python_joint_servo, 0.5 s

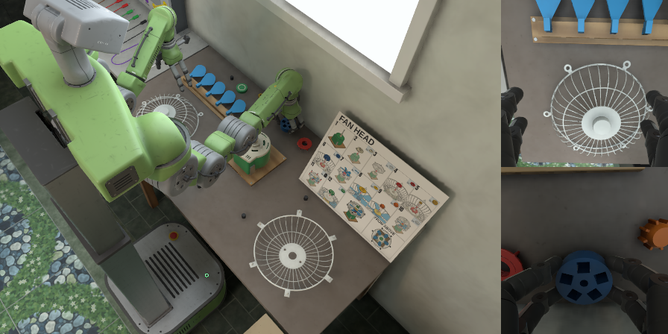R joints -14 40 20 31 147 103 72, 663 -53 29, 9 0 -100, -1 100 0, 43, tips 19 -30 146, 18 29 146, -18 30 146, -18 -31 146. L joints 20 -33 95 56 73 -163 143, 421 323 167, 0 0 -100, 0 -100 0, 126, tips 18 74 147, 18 -74 147, -18 -74 147, -18 74 147. Torso joints 732. Base. Camera -127 -734 1350, 35 40 -84, 75 -66 0
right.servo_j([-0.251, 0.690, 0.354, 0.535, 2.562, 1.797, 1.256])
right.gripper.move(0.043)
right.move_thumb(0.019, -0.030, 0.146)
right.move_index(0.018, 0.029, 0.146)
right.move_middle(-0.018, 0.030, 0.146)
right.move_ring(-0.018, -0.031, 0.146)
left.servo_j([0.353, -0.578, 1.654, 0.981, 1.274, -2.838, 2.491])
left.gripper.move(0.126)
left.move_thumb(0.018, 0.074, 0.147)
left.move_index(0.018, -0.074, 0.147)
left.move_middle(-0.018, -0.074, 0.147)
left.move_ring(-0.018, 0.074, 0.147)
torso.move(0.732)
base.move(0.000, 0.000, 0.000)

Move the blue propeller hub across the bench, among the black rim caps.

right.servo_j([-0.360, 0.353, 0.810, 0.730, 2.298, 2.271, 1.097])
right.gripper.move(0.028)
right.move_thumb(0.019, -0.022, 0.144)
right.move_index(0.018, 0.018, 0.143)
right.move_middle(-0.018, 0.018, 0.143)
right.move_ring(-0.018, -0.018, 0.144)
left.servo_j([0.353, -0.580, 1.655, 0.982, 1.274, -2.838, 2.491])
